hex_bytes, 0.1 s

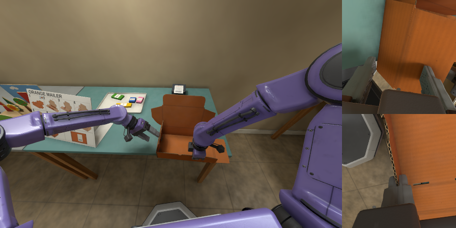R 123 577 246, -2 100 -1, 9 1 100, 3. L -102 532 338, 65 76 -6, 76 -65 -6, 70. Base. Camera 639, 0 72 69, 100 0 0

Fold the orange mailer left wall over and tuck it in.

800800800800800800FFF8008418788488087FE490800800800
